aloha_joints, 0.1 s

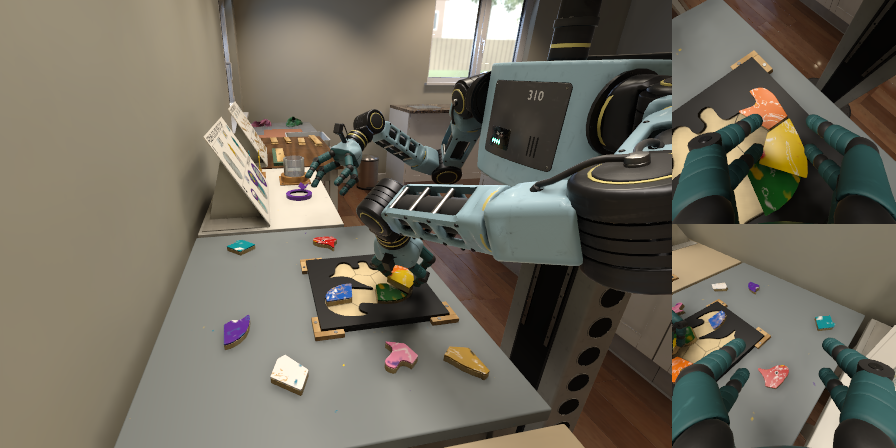R joints -15 34 21 134 68 -72 65, 448 -245 160, 63 53 -57, 64 -77 0, 79, tips 19 -48 131, 19 48 131, -19 48 131, -19 -48 131. L joints 79 40 -101 108 -69 61 -164, 329 26 53, -39 -44 -81, -75 67 0, 44, tips 19 30 131, 19 -30 131, -19 -30 131, -19 30 131. Torso joints 728. Base. Camera 579 593 422, -17 -90 -41, -98 18 1
[1.371, 0.698, -1.767, 1.890, -1.203, 1.064, -2.871, 0.39, 0.019, 0.030, 0.131, 0.019, -0.030, 0.131, -0.019, -0.030, 0.131, -0.019, 0.030, 0.131, -0.257, 0.588, 0.364, 2.340, 1.192, -1.250, 1.130, 0.71, 0.019, -0.048, 0.131, 0.019, 0.048, 0.131, -0.019, 0.048, 0.131, -0.019, -0.048, 0.131, 0.728, 0.000, 0.000, 0.000]

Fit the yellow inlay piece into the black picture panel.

[1.369, 0.684, -1.770, 1.886, -1.207, 1.062, -2.863, 0.39, 0.019, 0.030, 0.131, 0.019, -0.030, 0.131, -0.019, -0.024, 0.130, -0.019, 0.023, 0.131, -0.257, 0.588, 0.364, 2.340, 1.192, -1.250, 1.130, 0.71, 0.019, -0.048, 0.131, 0.019, 0.048, 0.131, -0.019, 0.048, 0.131, -0.019, -0.048, 0.131, 0.728, 0.000, 0.000, 0.000]
